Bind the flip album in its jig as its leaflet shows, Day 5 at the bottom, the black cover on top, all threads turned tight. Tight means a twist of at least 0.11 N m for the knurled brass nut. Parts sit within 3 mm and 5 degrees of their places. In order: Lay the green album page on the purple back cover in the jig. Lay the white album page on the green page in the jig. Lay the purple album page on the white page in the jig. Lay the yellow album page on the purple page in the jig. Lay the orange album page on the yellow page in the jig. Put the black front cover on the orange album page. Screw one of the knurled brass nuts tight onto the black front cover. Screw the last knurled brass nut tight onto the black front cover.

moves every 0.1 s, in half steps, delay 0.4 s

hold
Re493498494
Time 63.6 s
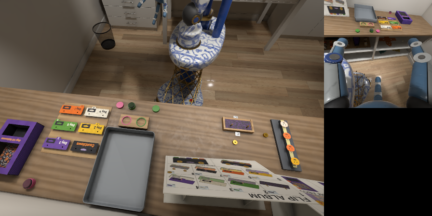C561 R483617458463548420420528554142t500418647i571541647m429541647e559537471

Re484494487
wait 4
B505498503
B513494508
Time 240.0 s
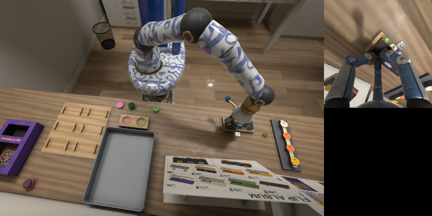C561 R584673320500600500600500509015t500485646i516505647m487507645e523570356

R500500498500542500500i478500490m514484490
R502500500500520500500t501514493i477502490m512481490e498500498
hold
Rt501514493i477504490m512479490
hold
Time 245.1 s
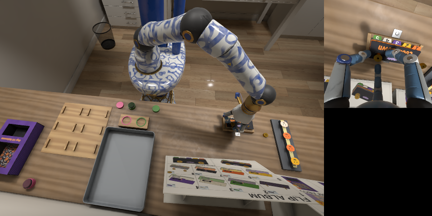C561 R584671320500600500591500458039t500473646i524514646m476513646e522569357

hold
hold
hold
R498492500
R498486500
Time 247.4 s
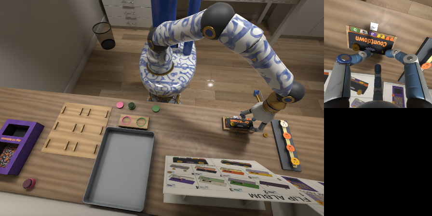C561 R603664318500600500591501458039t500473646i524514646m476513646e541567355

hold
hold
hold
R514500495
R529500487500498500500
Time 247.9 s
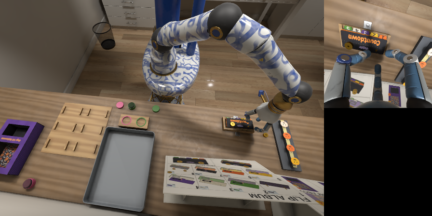C561 R605664317500600500591501458039t500473646i524514646m476513646e543567355

R550500477500488500500
R565502469500476500500
R573514466500460500500
R571528466498450498500
R548542477498456498500
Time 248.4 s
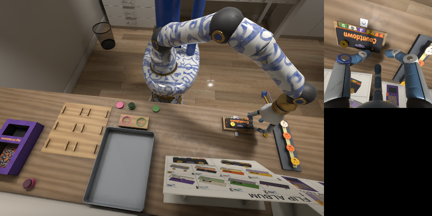C561 R611664315500600500592501461039t500473646i524514646m476513646e546572354

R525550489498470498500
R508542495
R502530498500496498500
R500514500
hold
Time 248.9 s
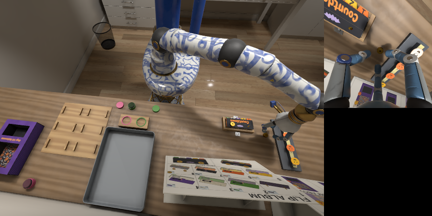C561 R625672309500600500600500494039t500473646i524514646m476513646e557594351

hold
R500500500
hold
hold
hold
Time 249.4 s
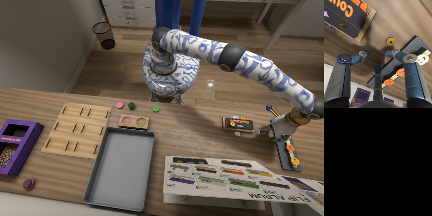C561 R626676308500600500600500496039t500473646i524514646m476513646e558596350

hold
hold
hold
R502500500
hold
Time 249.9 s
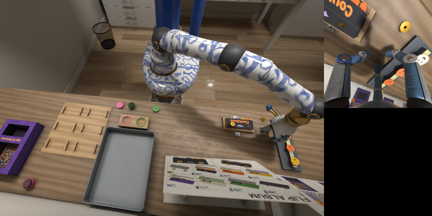C561 R626676308500600500600500496039t500473646i524514646m476513646e558596350

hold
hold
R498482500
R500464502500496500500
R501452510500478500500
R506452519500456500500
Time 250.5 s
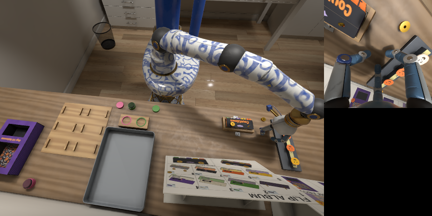C561 R626676308500600500600500496039t500473646i524514646m476513646e558597350

R507462529500436502500
R508476535500424502500
R510488539500418500500
R510494537500418500500
R508498537500418502500
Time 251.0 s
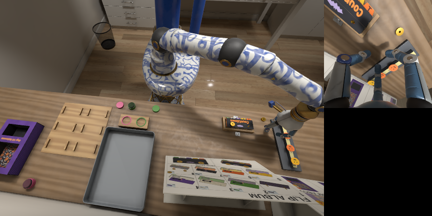C561 R627666312500600500597500524039t500473646i524514646m476513646e557590352

R510500537502418502500
R510504537502418500500
R508510537502420500500
R508518533500422500500
R507526527500428500500
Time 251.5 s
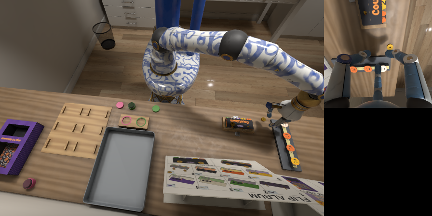C561 R629664322500600500555500584039t500473646i524514646m476513646e556585353

R506534519500438500500
R501536512500452500500
R501534506500474500500
R500528500
R500518498
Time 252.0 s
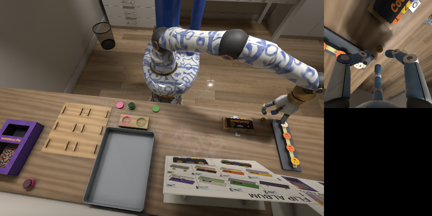C561 R631670330500600500491500600039t500473646i524514646m476513646e556586353

R500506500500500500500
hold
hold
hold
hold
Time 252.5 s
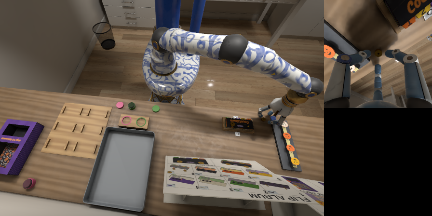C561 R631676330500600500479500598039t500473646i524514646m476513646e556589352

hold
R498514498
R496528498
R496532500
R498526500
R500514500
R500504500
hold
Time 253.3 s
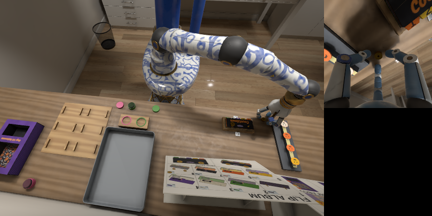C561 R631680330500600500479500598039t500473646i524514646m476513646e557590352

hold
Rt500504500i497498500m504498500
hold
Rt500504500
Rt500504500i497498500m504498500
Rt500504500i497498500m504498500
Rt500504500
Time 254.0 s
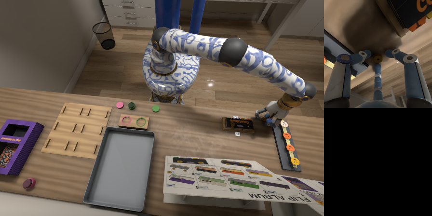C561 R631682330500600500479500598036t500474646i523513646m477513646e557592351

Rt500504500i497498500m504498500
Rt500504500i497498500m504498500
Rt500504500i497498500
Rt500504500i497498500m504498500
Rt500499500i496498500m504498500
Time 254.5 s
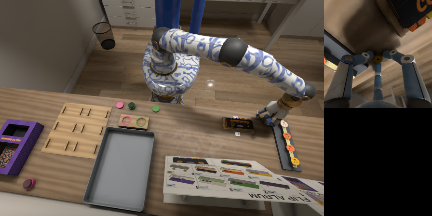C561 R631682330500600500479500598025t500481646i519511646m483510646e557592351

Rt500501499i498499499m502499499
Rt500506497i493496496m507496496
Rt500511495i489494493m512493493
Rt500511495i488493493m513493492
Rm512493493
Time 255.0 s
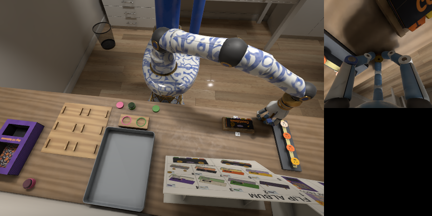C561 R631682330500600500479500598018t500483646i516509647m486508647e557591351

Rt500509496i488493494
hold
hold
Rt500506498i492495497m508497497
hold
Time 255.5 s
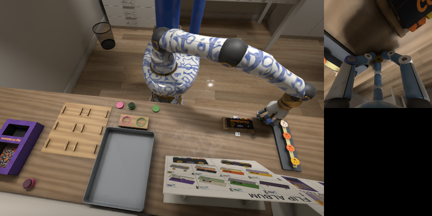C561 R631682330500600500479500598015t500485646i515509645m487507645e557592351

Rt500506497i492495496
hold
R500492500
R500476500
R498450500500490500500
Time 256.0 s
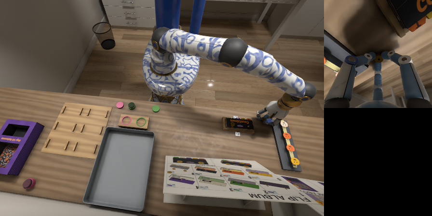C561 R631682330500600500479500598016t500485646i515509646m486508646e557592351

R494426499500474500500
R475424491500454500500
R447440477502436500500i491494495m509496495
R424464468502426502500t500507497i490493495m511495495
R416484465500426502500t500508496i489492493m512494493
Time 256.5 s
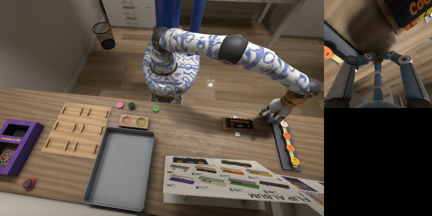C561 R630673330500600500471500596016t500485646i515509646m486508646e555587352

R420496468500438502500t500509496i488492494e428476465
R429500471502454500500e436484468
R445504476502470500500
R462506484i487493493m511495494
R479506492
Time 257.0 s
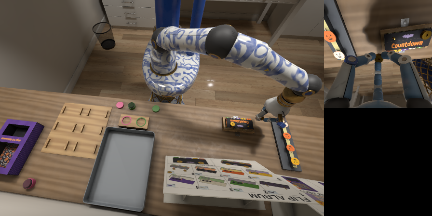C561 R613664323500600499422501562015t500485646i516508646m487507645e538576344

hold
R498500498
hold
hold
hold
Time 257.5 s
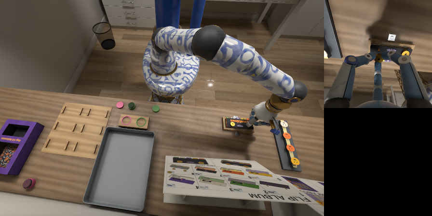C561 R604666319501600500414500551015t500485646i516508646m487507645e531574341

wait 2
R500514498
R502528496
R502534496
R500528498
R500516500
hold
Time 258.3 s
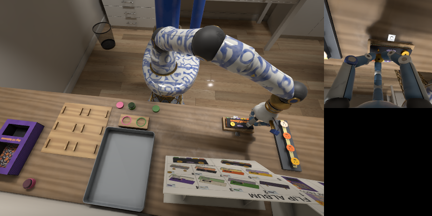C561 R604667318500600500414500551015t500485646i516508646m487507645e531575340

hold
hold
hold
R498502500t500508497i488494494m509496496
R498504500t500507497i490494495m508497497
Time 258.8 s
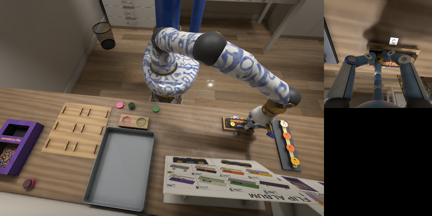C561 R604672318500600500414500551015t500485646i516508646m487507645e532577339

R500504500t500506497
R500504502i491495495
Rm507497497
Rt500505498i492495496
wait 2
Rm506498497
R500502500500502500500
R500502500500508500500
R500502500500514500500
R500502500500520500500
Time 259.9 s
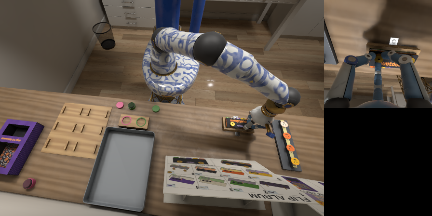C561 R604673318501600500414500552016t500485646i516508646m487508646e532577339

R500502502500526500500e502504498
R500502502500532500500
R500502500500538500500e502504498
R500502502500544500500i491497496m505496498
R500504502500550500500e502502498
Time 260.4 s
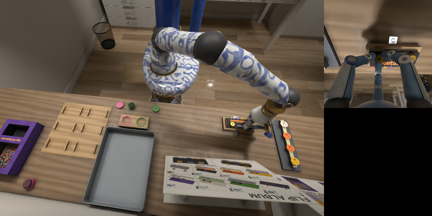C561 R604673318501600500422501563016t500485646i516508646m487509646e532577340

R500502502500554500500
R498502500502560500500e500504498
R500502502502566500500e500504498
R500504502500570500500e500504498
R500504502500574500500
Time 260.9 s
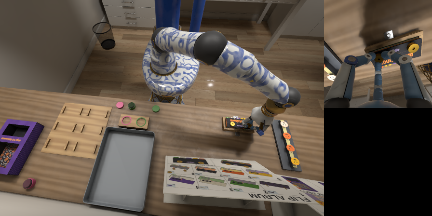C561 R604673318500600499453501589016t500485646i516508646m487508646e533577340

R500502502500578500500e502502500
R500502502500582500500
R500504502500584500500e500502498
R500502502500588500500e500504498
R500502502500592500500e500504498
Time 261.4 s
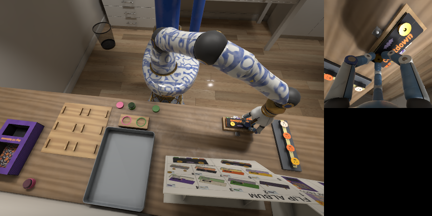C561 R604673318500600500515500599016t500484646i516508645m487507646e533577340

R500502502500594500500e502502500
R502504502500596498500e502500500
R502504504500598498500e502500502
R502502504500600498500e504500502
R502502502502600500500e502502500
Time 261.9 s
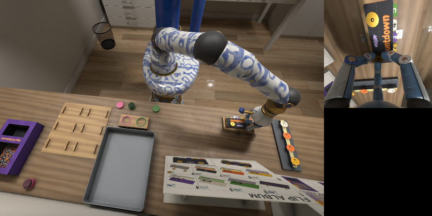C561 R604673318500600499581501558016t500484646i516508645m487507646e533577340

R502502502502600498500e502502500
R502504502500600498500e502502500
R502502502500600500500e502502500
R504502502500600500500e502502500
R504504502500598498500e502500500
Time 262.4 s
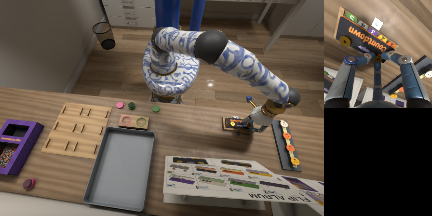C561 R604673318500600500596500474016t500484646i515508645m486506646e533577340

R504502502500598498500i494497498m506499498e502500500
R504502500500596498500e502500500
R502502500500594500500e502502502
R502502500498590500500e502502502
R502504500498588500500e502502500
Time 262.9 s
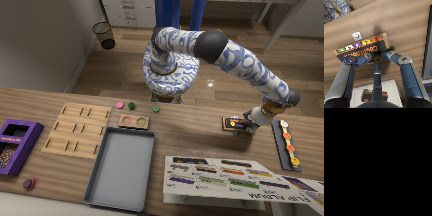C561 R604673318500600500541500409016t500484646i514508645m485507646e533576341

R502502498500584498500t500507497m508498497e502500500
R502502498500582498500e502500500
R502502498498578500500e502502500
R502502498498574500500
R502502498500568498500e500500500
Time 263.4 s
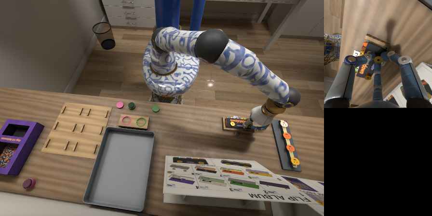C561 R604673318500600500463500407016t500485646i514508645m485508646e534576341

R500502498500564498500e498500498
R500502498500560500500e500502498
R500502498498554500500
R500502500500548500500e500502500
R500502500500542500500
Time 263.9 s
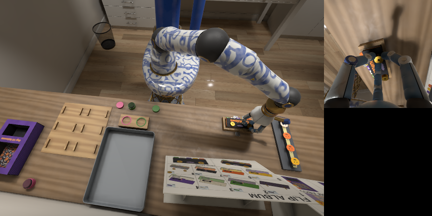C561 R604673318500600500418500443016t500485646i515509646m486508646e534576341

R500502498500538500500e500504498
R500502498500532500500
R500502498500526500500
R500502500500518500500e498500498
R498502500498512500500
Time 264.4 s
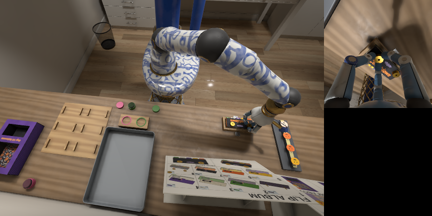C561 R604673318500600500401500484016t500485646i516508646m486509646e534576342

R498502498500508500500
hold
Rm506495497
hold
hold
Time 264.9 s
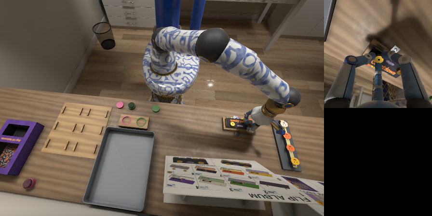C561 R604673318500600500400500502016t500485646i516508646m487509646e534576341

R500500500t500503498i496498498m504498498
R500496500t500501500i499499500m501500500
R500494500t500499500i501500500m500501500e505490510
R498492500t500499500i501501500m499501500e505486514
Rt500498500i502501500m498501500
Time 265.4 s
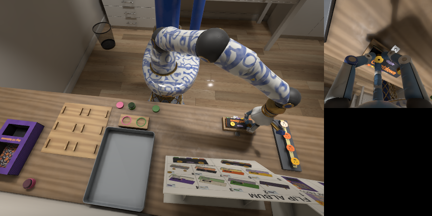C561 R604673318500600500400500503016t500485646i516509646m486508646e534576341

Rt500497500i502501500m498501500
Rt500494500i504502500m496502500
Ri502502500m496502500
Ri501501500
hold
